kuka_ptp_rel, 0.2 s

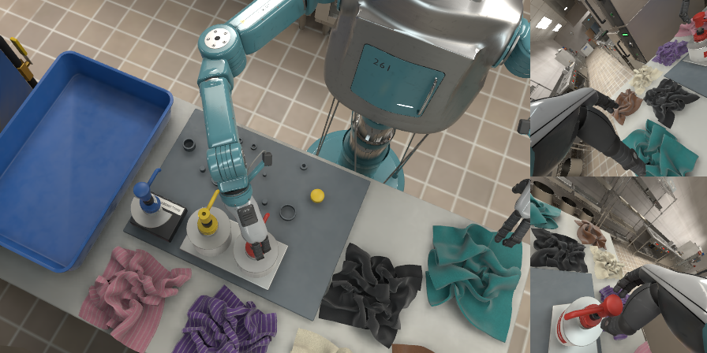R joints 87 30 -76 66 88 -61 -13, 618 -146 1136, 1 0 -100, 69 72 0, 51, tips 15 14 124, 24 80 126, 6 80 126. L joints 85 80 -54 134 79 -89 52, 381 318 1243, 0 0 -100, -100 0 0, 96, tips 15 12 123, 21 -106 124, 4 -106 125. Torso joints 423. Base. Camera 868 -6 2198, -34 -16 -93, -43 90 0

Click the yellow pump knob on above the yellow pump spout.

R: PTP_REL {A1 1.28, A2 0.10, A3 0.50, A4 0.46, A5 0.23, A6 -1.50, A7 0.67}
R: GRIP(50.8)
L: PTP_REL {A1 0.00, A2 0.06, A3 0.01, A4 0.03, A5 0.03, A6 0.03, A7 -0.01}
